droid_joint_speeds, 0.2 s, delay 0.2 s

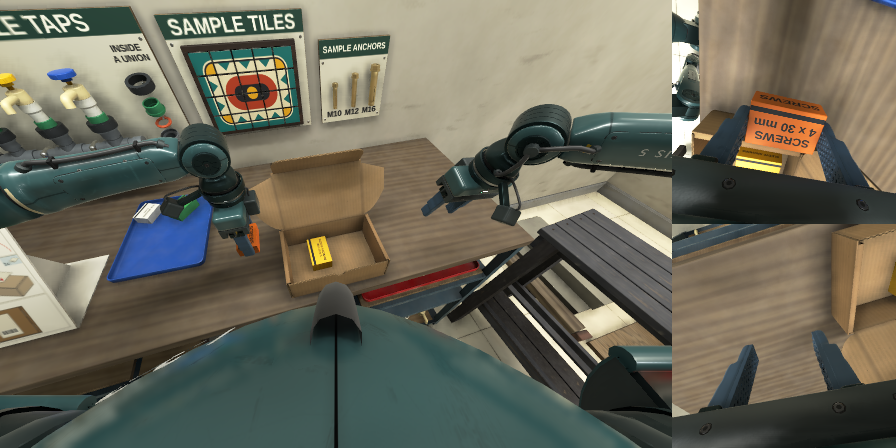R joints 117 61 -123 119 -88 57 -139, 445 -225 963, 26 22 -94, -27 95 14, 55. L joints 81 51 -85 118 83 -90 -8, 398 191 924, 1 1 -100, 96 27 1, 64. Torso joints 390. Base. Head 0 50. Camera 106 0 1313, 64 0 -77, 0 -100 0

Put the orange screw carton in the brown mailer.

[0.00, -0.01, 0.00, 0.00, 0.00, 0.01, 0.01, 0.50, -0.18, -0.52, -0.27, -0.18, -0.30, 0.23, 0.38, 0.46, -0.002, 0.000, 0.000, 0.00, 0.00, 0.00]
